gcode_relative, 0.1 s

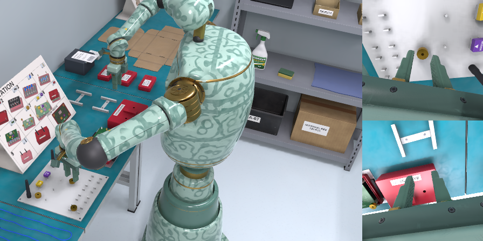R 413 -250 130, 0 -1 -100, -13 -99 1, 32. L 432 255 36, 0 0 -100, 90 -44 0, 31. Base. Camera -62 1337 1226, 8 -79 -61, -98 -18 10

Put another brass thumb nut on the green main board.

T2 G91 G1 X-0.2 Y-0.1 Z-6.3 A0.0 B0.1 C0.4 S31.3
